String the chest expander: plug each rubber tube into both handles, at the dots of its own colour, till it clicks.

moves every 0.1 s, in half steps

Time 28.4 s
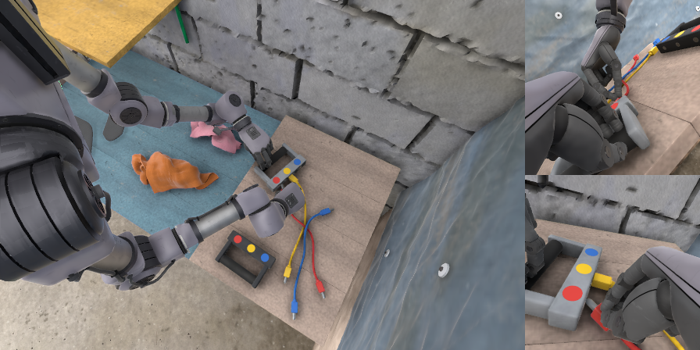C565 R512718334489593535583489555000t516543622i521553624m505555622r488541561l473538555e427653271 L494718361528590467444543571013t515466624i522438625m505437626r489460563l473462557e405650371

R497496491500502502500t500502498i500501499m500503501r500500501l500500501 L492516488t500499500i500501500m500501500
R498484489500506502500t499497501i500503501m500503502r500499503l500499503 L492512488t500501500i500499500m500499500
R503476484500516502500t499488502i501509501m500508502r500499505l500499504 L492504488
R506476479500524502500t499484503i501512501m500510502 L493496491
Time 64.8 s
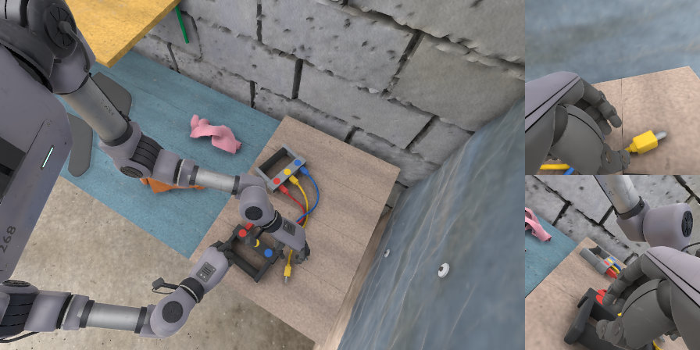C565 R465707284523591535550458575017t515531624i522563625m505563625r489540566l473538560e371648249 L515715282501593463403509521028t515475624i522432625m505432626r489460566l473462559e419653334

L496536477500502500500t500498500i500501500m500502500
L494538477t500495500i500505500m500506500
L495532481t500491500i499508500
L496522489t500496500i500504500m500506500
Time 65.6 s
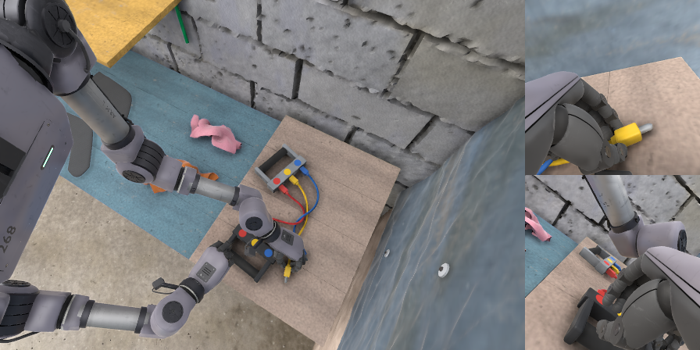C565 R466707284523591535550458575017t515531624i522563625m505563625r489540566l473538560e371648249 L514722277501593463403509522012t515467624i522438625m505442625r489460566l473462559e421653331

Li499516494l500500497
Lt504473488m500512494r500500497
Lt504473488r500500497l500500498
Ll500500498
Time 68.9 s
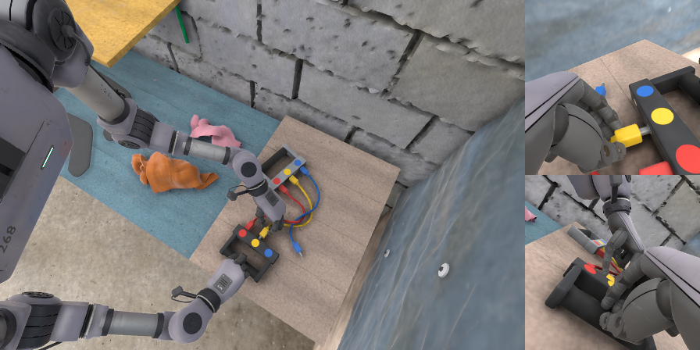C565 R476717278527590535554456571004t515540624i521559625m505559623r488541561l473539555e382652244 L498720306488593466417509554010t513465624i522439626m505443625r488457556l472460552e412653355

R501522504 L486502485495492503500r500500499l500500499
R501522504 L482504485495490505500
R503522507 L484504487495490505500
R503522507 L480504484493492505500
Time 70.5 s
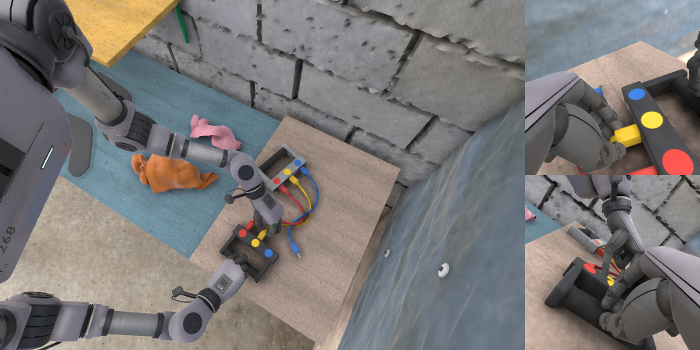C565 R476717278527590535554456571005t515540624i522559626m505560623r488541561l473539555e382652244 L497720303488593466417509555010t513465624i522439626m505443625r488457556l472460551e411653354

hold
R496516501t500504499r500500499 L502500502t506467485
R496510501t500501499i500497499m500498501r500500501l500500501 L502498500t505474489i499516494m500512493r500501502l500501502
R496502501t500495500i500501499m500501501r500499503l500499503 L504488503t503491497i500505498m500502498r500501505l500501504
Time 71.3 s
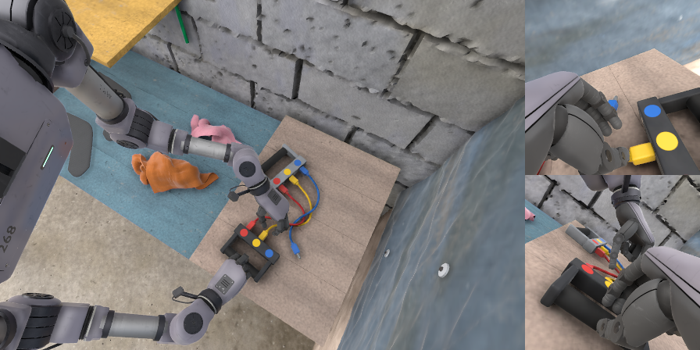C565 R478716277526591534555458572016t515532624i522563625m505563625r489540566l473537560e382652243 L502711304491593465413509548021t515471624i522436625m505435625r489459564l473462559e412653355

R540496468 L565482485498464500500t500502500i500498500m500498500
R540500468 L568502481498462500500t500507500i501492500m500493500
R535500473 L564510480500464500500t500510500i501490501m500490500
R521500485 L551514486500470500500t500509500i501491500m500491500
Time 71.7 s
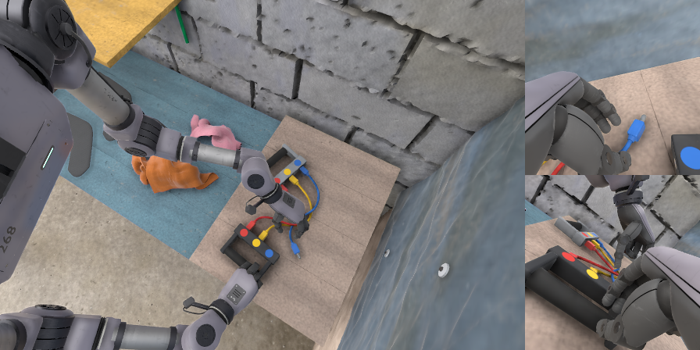C565 R485715271526591534555458572017t515531624i522563625m505563625r489540566l473537560e389654238 L516711300500593463403509524036t515478624i523428625m505428625r489460566l473462560e418654350

R509500493 L532514489500480500500m500495500
L515510496500490500500i500498500m500498500
L504504499
hold
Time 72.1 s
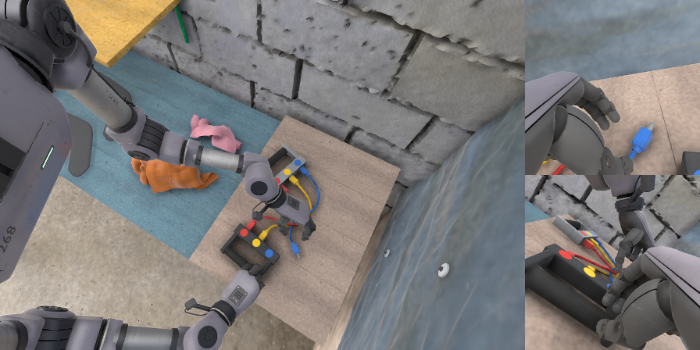C565 R486715270526591534555458572017t515531624i522563625m505563625r489540566l473537560e390654237 L519713299502593463402509517043t515482624i523424625m505424625r489460566l473462560e420654347

hold
hold
L500500500
hold
L500500498
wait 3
R500510500500504500500t500504500i500496500m500497500 L500508498
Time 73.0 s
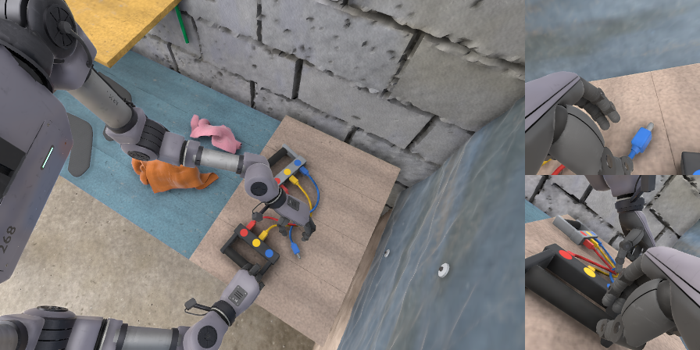C565 R486715270526591534555458572017t515531624i522563625m505563625r489540566l473537560e390654237 L519713299502593463402509517043t515482624i523424625m505424625r489460566l473462560e420654347

R500520502500506500500t500505500i500495500m500495500 L499514492
R498524502500506500500 L499526484
R500520500t500503499i500498499m500499499 L497534479t500498500i500502500m500502500
R496520497t500506498i500497499m500496498r500500498l500500498 L496538477t500494500i500505500m500505500
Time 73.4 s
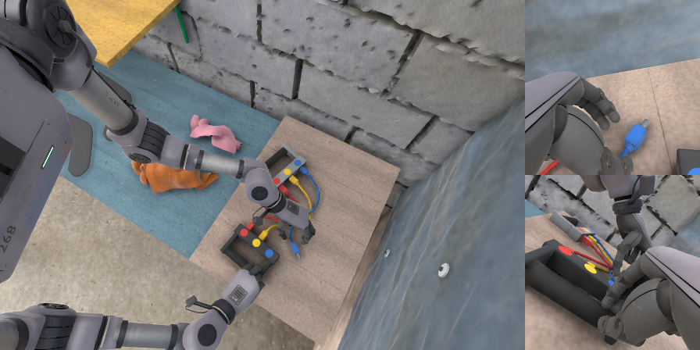C565 R486718271527590534557457570010t516536624i522560625m505562626r489540566l473537560e390653238 L519718296502593463402509517043t515482624i523425625m505425625r489460566l473462560e422653344

R496520497r500500497 L495534479t500491500i499508500m500508500
Rl500500497 L498522486t500489500i499510500m500510500
Rr500500498 Lt500490500i499511500m500511500
R496518499l500501499 Lt500490500i499506500
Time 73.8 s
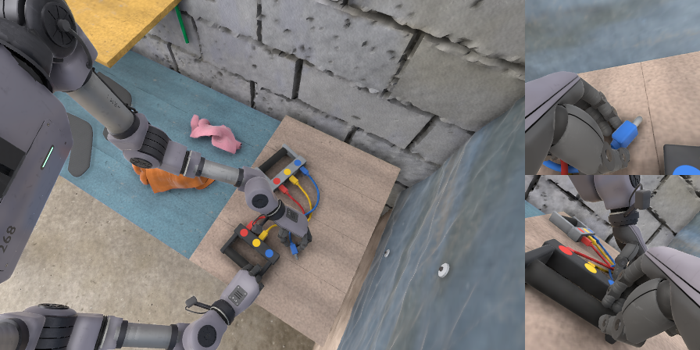C565 R486718271528590534557456570010t515537624i522561625m505563625r489540563l473537557e390654238 L519722293502593463402509517021t515471624i522435626m505435625r489460566l473462560e423653341

Lt500502500
Lt500500499i500503499m500501500
Lt501488496i499510497m500504498r500500498l500500499
Lt503474490i499514495m500510495r500500497l500500497
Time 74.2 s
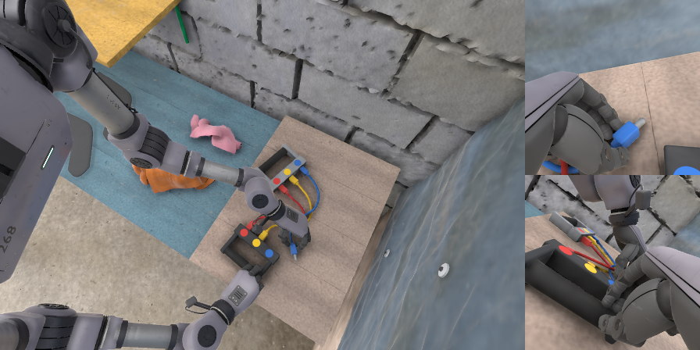C565 R486718271528590534557456570010t515537624i522561625m505563625r489540562l473538557e390654238 L519722293502593463402509517017t515470624i522438625m505439625r489460566l473462560e423653341

Lt504467486i499518493m500514493
Lt504478492i499515495m500508497r500500497
Lt503481493i499514495m500505498r500500497l500500498
L500500500t504481493i499515495m500505498l500500498
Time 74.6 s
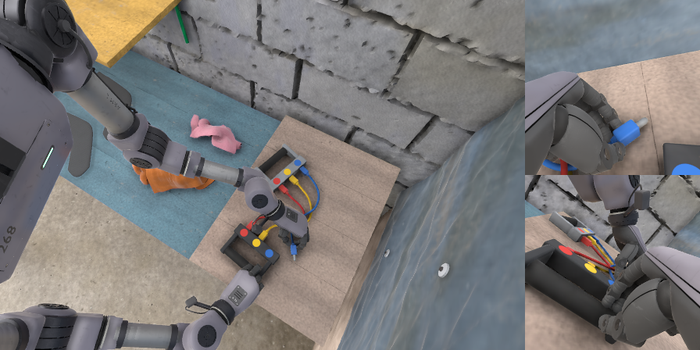C565 R486718271528590534557456570010t515537624i522561625m505563625r489540562l473538557e390654238 L519722293502593463402509517010t514466623i522437626m505445623r489460562l473462556e423653341

Lr500500497l500500498
Li499515496l500500498
Lt503481494r500499497l500499498
Lt503482494l500499498
Lm500505498r500499498l500499498
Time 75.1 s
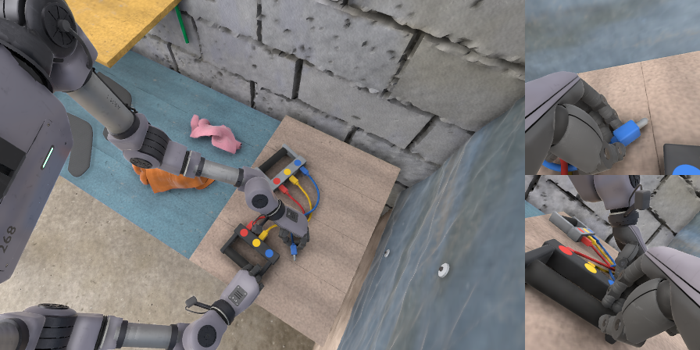C565 R486718271528590534557456570010t515537624i522561625m505563625r489540562l473538557e390654238 L519722293502593463402509517010t513466623i522437626m505445623r488459558l473461553e423653341

L498500500t503484495i499514496m500504499r500499498l500499498
L498492500t503485496i499513496
L498480500t503486496m500503499r500499499l500499499
L498468502500506500500t503488496r500499499
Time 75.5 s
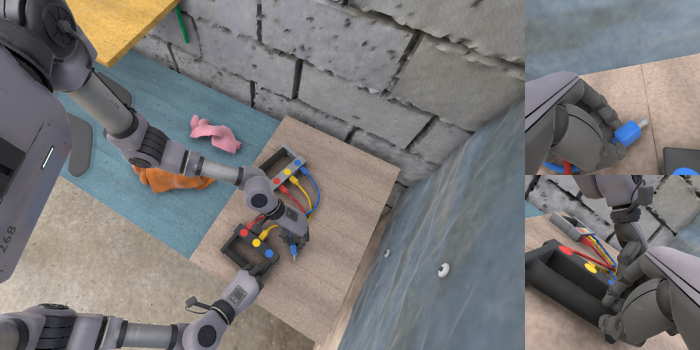C565 R486718271528590534557456570010t515537624i522561625m505563625r489540562l473538557e390654238 L519720293502593463402509518009t513466624i522438626m505446623r488458556l472460551e422653341

L497464504500512500500t503489497i499511497
L496472510500522502500t503490497m500501500r500499500
L494486513500530502500t502491498i499510497
L493496515500536500500t502491498
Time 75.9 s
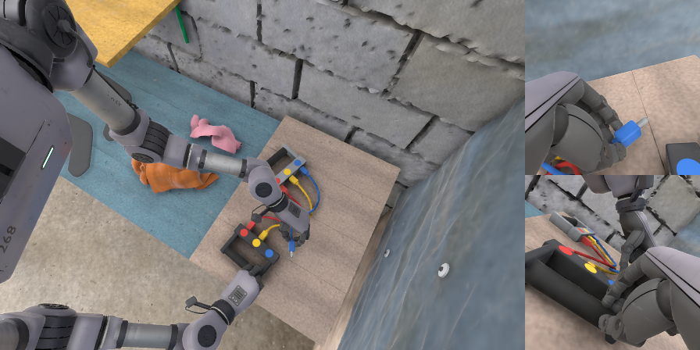C565 R486718271528590534557456570010t515537624i522561625m505563625r489540562l473538557e390654238 L517715295495593464406509534010t513467624i522438626m505446624r488457556l472460551e423653345

L491500515498538500500t502492498
L491500515498538500500i499509498
L493498515500538500500t502493498i499508498m500499500r500501501l500500501
L491498515500538500500r500501502
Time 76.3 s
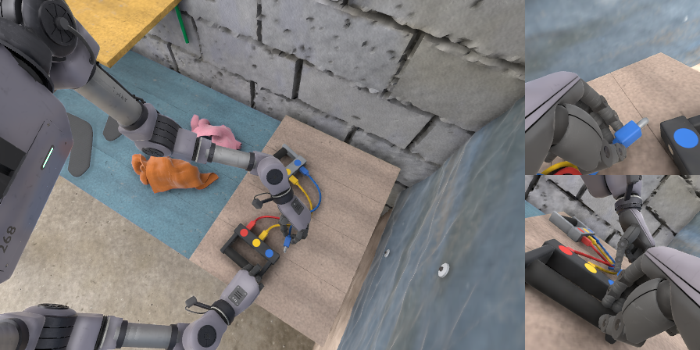C565 R486718271528590534557456570010t515537624i522561626m505563625r489540562l473538557e390654238 L516715298486593466419509558010t513467624i522438627m505446624r488457556l472460551e429652349

L491498515500538500500t502495499i499507498m500499501l500501502
L489502514500538500500r500501503l500501502
L490506510500534500500l500501502
L489516502500524502500
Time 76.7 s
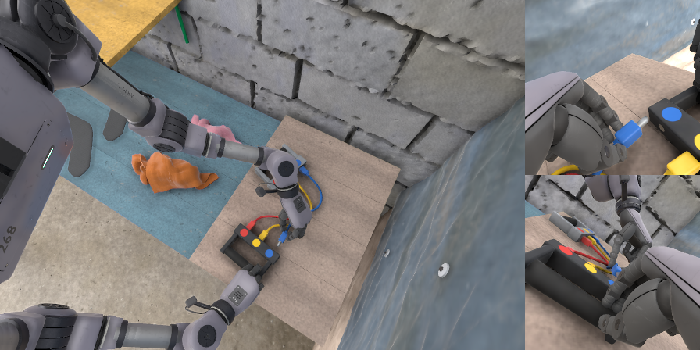C565 R486718271528590534557456570010t515537624i522561625m505563625r489540562l473538557e390654238 L513715301478593470436510576012t514468625i522439627m505445625r488459559l473461554e436650351

L489526496500516502500
L489528492
L493520493m500499500r500500501l500500501
L495512495t501495499i500506498
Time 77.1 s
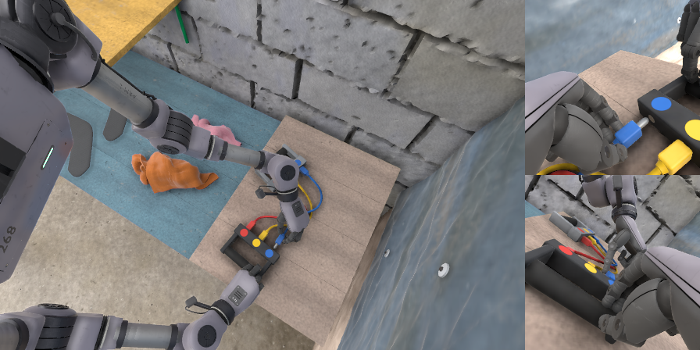C565 R486718271528590534557456570010t515537624i522561626m505563625r489540562l473538557e390654238 L512720299476593471440509579012t514468625i522439627m505444625r488459560l473461554e439650349

Lr500501502l500501502
hold
Lt501493499m500501500
L500500500500502500500t502491497i499506498
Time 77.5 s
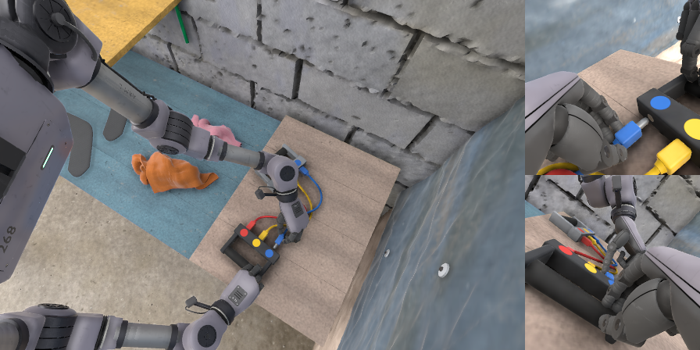C565 R486718271528590534557456570010t515537624i522561626m505563625r489540562l473538557e390654238 L511721299476593471439509579012t513468625i522439626m505444625r489460562l473462556e439650349

L497498491502508498500t502486496i499509498m500504499r500499499l500499498
R496520499 L495496483503514496500t503482494i499512496m500505497r500499497
R498520500 L489498480
R498520502 L484500485500500502500t504480493i499515495m500506497r500499497l500499498
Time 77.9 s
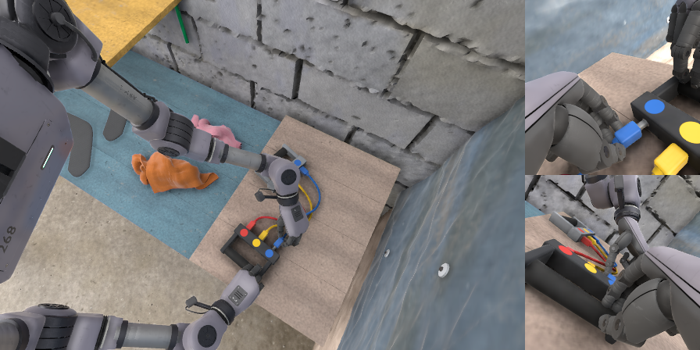C565 R486718271528590534557456570009t515537624i522560625m505563625r489540562l473538557e390654238 L510720297476594474445509583009t513466624i522439626m505447623r488459559l473461554e440649347

R499520504 L482502489497492504500t504477491i499516494m500507496r500499497
R499520504 L480504486495488505500t505474490i499518494m500508496l500499498
R501520506 L480504488493486505500t506471488i498520493m500510495l500499498
R503520507 L478506488493486505500t507468486i498521492m500511494
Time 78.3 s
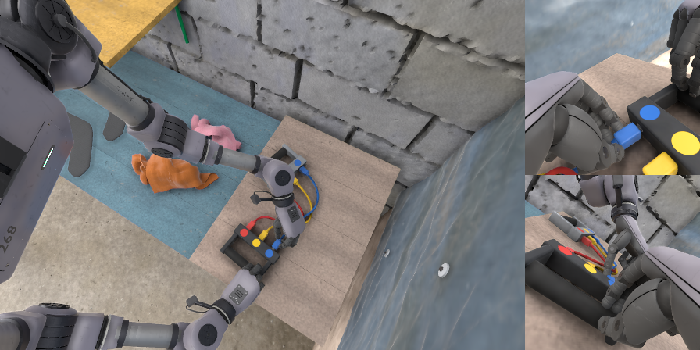C565 R486718271527590534557456570010t515535624i521559625m505561624r489540562l473538557e390654238 L508720296477592469438510578008t511466624i522440627m505447623r488458556l472460552e435651347

L476506484t508466484i498522491m500512494
L475506480497496504500
L479506482r500499499
L478506484499502504500
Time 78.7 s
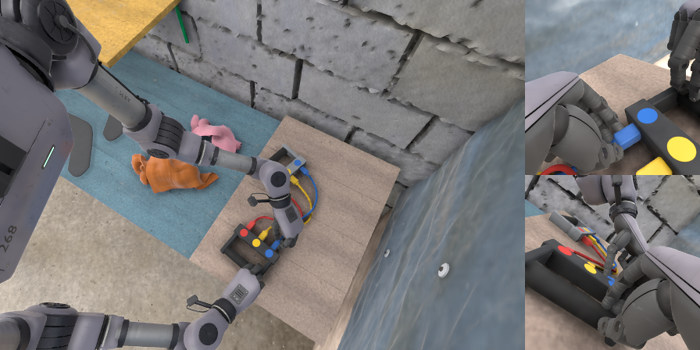C565 R487718271527590533557457570010t515534624i521558625m505560624r489540562l473538557e390654238 L508720295478592468435511575007t510466624i521441626m505447623r488457556l472460551e432652347

R498522500 L490504490502512502500
R494522497 L501502496504522499500
R494522497 L504502499504520499500
R494520497 L506502501502514498500
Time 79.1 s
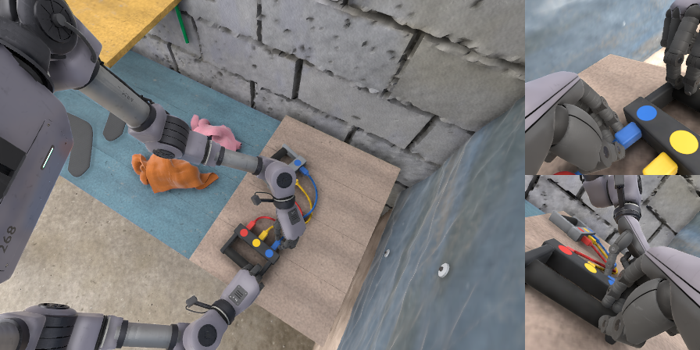C565 R486718271528590534557456570010t515537624i522561625m505563625r489540562l473538557e390654238 L508720295476593474444509583007t512466624i522441626m505449623r488457555l472460551e437650346

L504502503t507465484i498522491m500512494
hold
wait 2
R496516499t500502499i500498499m500497499 Lt506467486i498520492m500510494r500501501
R496510499t499500500i500499500m500499500 L500500500t504478493i499514495m500504498r500502504l500502503
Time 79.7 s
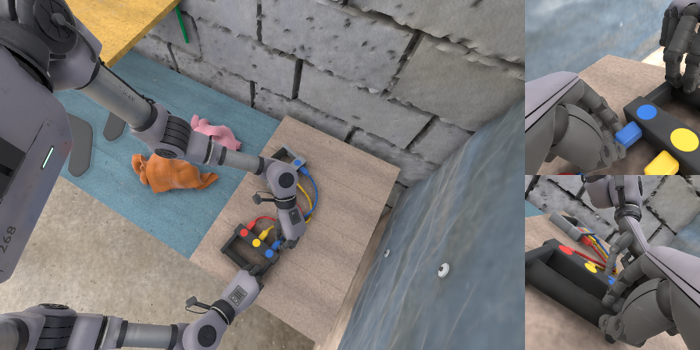C565 R486718271528590534557456570010t515537623i522561625m505564625r489540562l473538557e390654238 L509720295476593474446509583007t513466624i522441627m505449623r488457556l472460551e438650346

R496504499t500499500i500501500m500501500 L500492500t503495499i500502498m500493501r500502506l500501505
R496494499 L500482502t502497500i500502499m500494502r500503508l501503506
R498480500t500498500i500501500m500501500 L503460505t502500500i500499499m500490502r500502507l500502506
R500464502t500499500 L505440505t502504499i500497498m500490501r500501505l500501504
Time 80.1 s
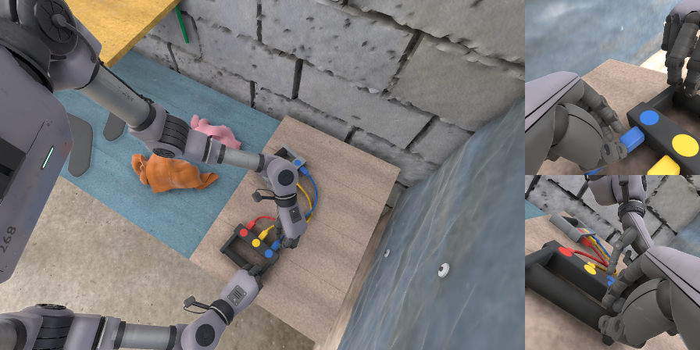C565 R485715270527591533557458570013t515536623i522562626m505565625r489540562l473538557e389654238 L509714295476594474446509583011t515466625i522440626m505441625r489461565l473463558e437651347

R502450500t500494501i500504500m500503500r500500501l500500501 L505430507t502509499i501492499m500490500
R500440500t500490501i501507500m500507500r500500502l500499502 L505428507t500511500i501489500m500490500
R498438500t500487501i501509500m500510500r500500503 L505432505t500511500i501489501m500490500
R500442500t500488500i501509500m500509500 L503444505
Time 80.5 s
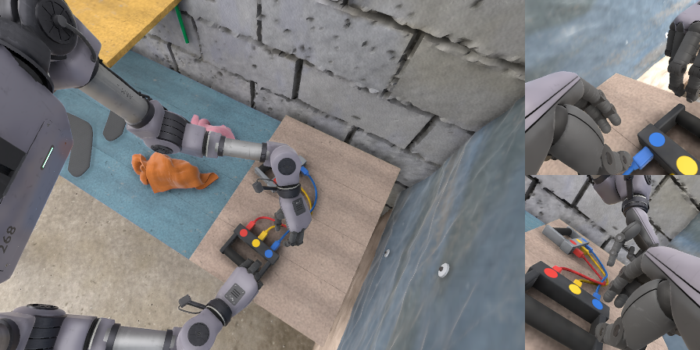C565 R485703271527591532557458570031t515525625i523570626m505573625r489540565l473538558e385653238 L510700296476594474446509583035t515478624i523428625m505428625r489460566l473462560e435651350

R502456500m500505500l500500501 L502466502t500504500
R500472500m500501500r500500501 L500484500
R498486500m500499500 L500496500
hold
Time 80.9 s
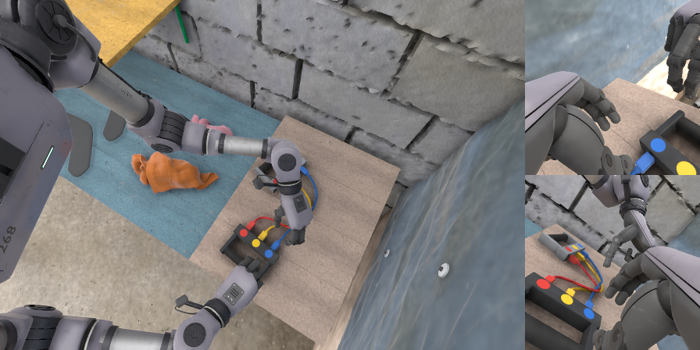C565 R485698271527591533557458570040t515520624i523575626m505575625r489540566l473538559e384653238 L510697297476593474446509584040t515481624i523426626m505426625r489460566l473462560e435651351

Rm500499500
hold
hold
hold
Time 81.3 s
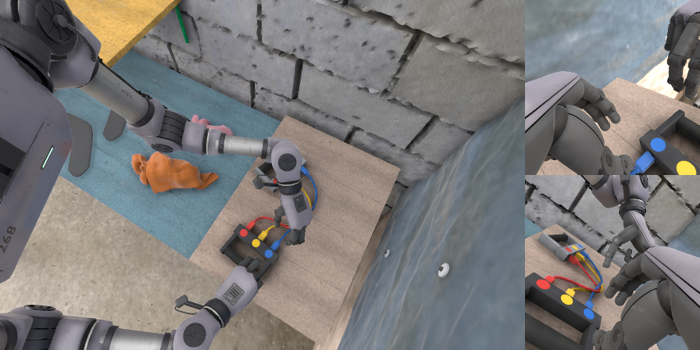C565 R485698271527591533557458570040t515520624i523575626m505575625r489540566l473538559e384653238 L510697297476593474446509584040t515481624i523426626m505426625r489460566l473462560e435651351

hold
hold
hold
hold
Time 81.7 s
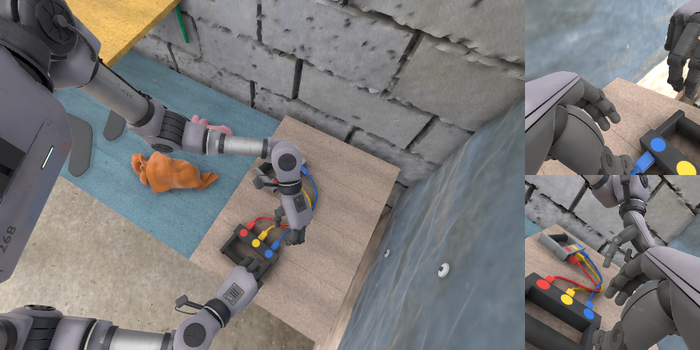C565 R485698271527591533557458570040t515520624i523575626m505575625r489540566l473538559e384653238 L510697297476593474446509584040t515481624i523426626m505426625r489460566l473462560e435651351

done
